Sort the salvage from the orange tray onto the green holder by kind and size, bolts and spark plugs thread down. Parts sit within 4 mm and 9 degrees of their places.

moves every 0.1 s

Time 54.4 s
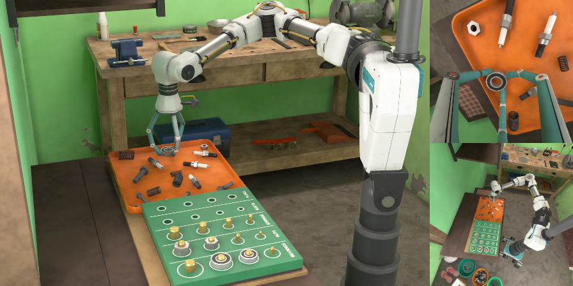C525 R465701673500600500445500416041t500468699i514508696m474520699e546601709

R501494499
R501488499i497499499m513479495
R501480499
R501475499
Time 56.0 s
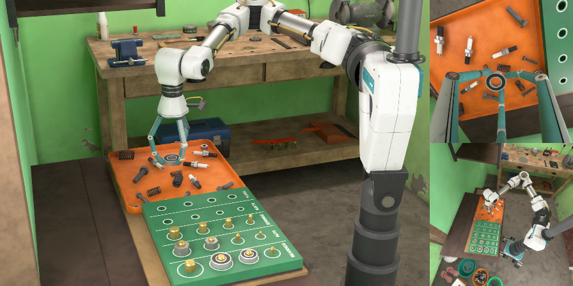C525 R473685622500600500452500412042t500468699i513508695m470518700e531591692

R513493426499497500500
R512493426500497500500
R512493427500497500500i500501500m516480494
R512494427500497500500e475497450
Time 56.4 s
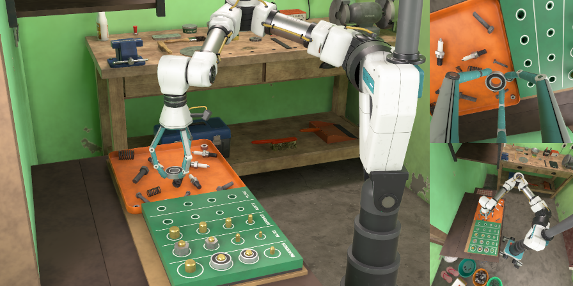C525 R476683599500600501455500411041t500468699i513508695m470518700e522589677

R512495427499497500500e478497450
R513495426499496500500i498498500m517481494e479497445
R513496427e481501444
R513496426500496500500i500501500m517480494e484500442
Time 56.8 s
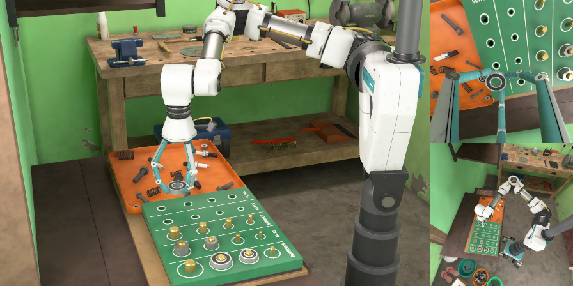C525 R480682575500600500459500409041t500468699i512507696m470518700e515587660

R512497427500497500500e486503439
R512497426500497501500e489504438
R512498426499497501500i498498499m517481494e492506439
R512499426499497500500e495508437
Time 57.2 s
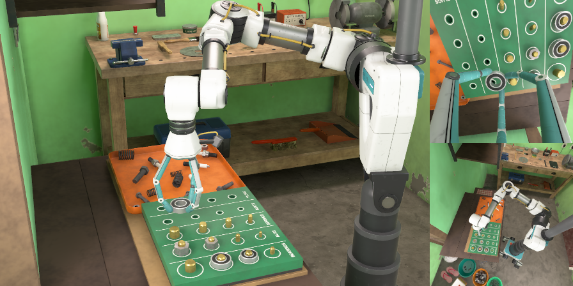C525 R483682552500600500462500408041t500468699i512508695m471518700e511588639

R512500427499496500500e499507436
R513501427i500501501m517480494
R512503427500496501500
R512504427500497501500
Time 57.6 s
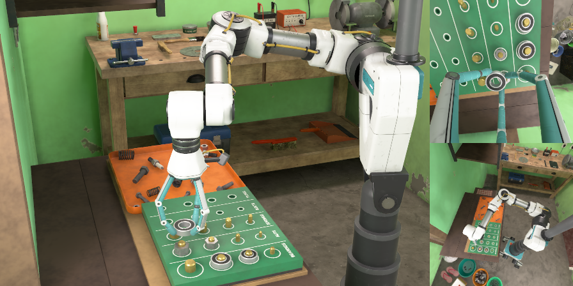C525 R487683529501600500465500406042t500468699i513509696m470518700e511591618

R511506432500497501500i498498499m517481494
R510508441499497501500e513515443
R508508457i500500499m517480494
hold
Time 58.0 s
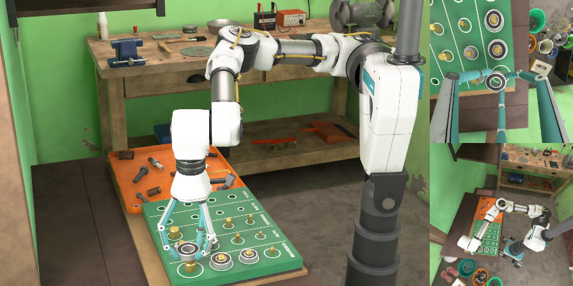C525 R489685510500600500468500405041t500468699i513508695m471518700e515596599

R503502490
Ri498498500m518481494
R501498500
Ri500500501m517480493
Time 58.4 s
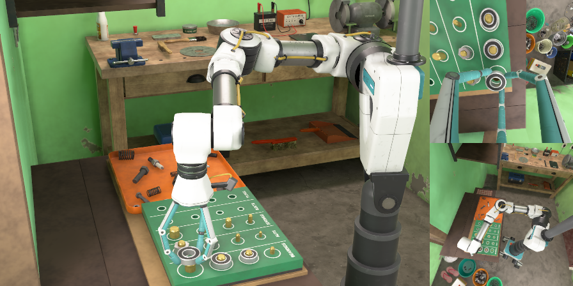C525 R490686509500600500468500405041t500468699i512508696m471518700e516597597

hold
hold
R501498502i498498499m517481494
hold
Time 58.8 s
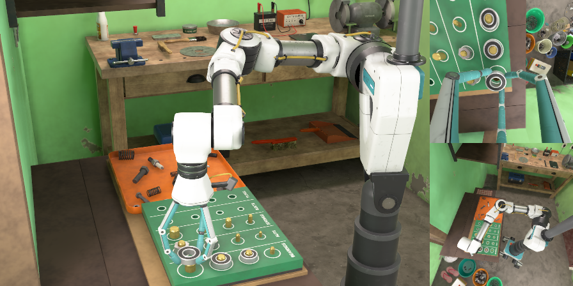C525 R490686509500600499468499405041t500468699i513508696m471518700e516597597

Ri500500499m517480494
R501499501
hold
Ri498498500m517481494
hold
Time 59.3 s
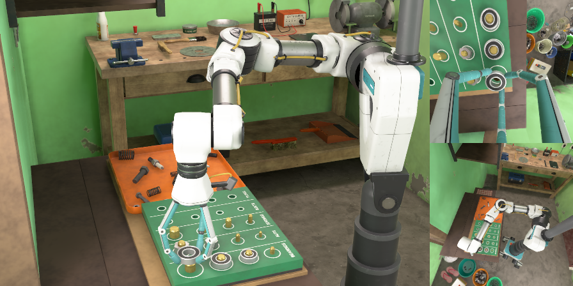C525 R489686510500600499468499405041t500468699i513507696m471518700e516597597

Ri500501500m517480493
R502501499
R503503498
R503506498i498498499m518481494
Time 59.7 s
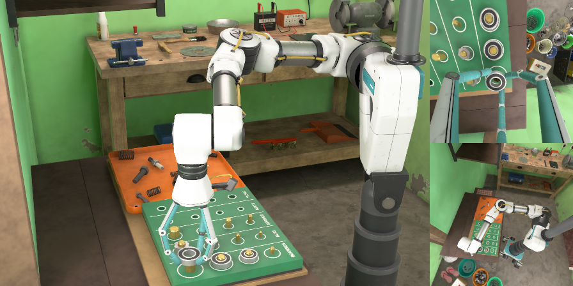C525 R490687509500600499468499405042t500468699i513508695m471518700e516597597

R502507499
R502509500
R501510500i500501501m517480494
R502511500
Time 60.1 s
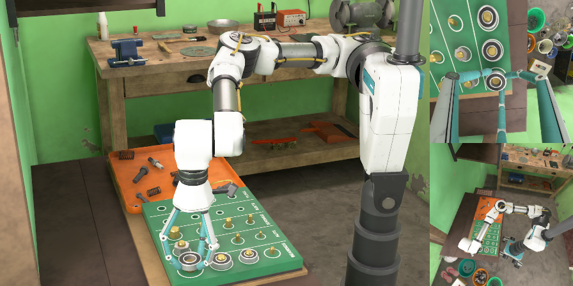C525 R490690509500600499468499405042t500468699i513508696m471518700e515599597

R501512500t500511498i500501500m514486496
Rt500504499i500499499m504495499
Rt500499500m499500500
R501500500t500499500i501500500m499500500
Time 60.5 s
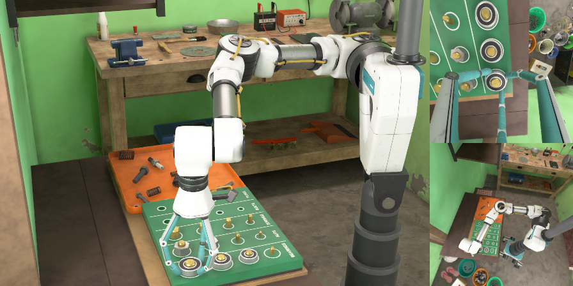C525 R490693509500600499468499405044t500466699i513508695m470519700e515601596

Rt500498500i502501500m498500500
Rt500498500i503502500m498500500
Rt500494500i508505501m495502500
Rt500492500i518510503m493503500
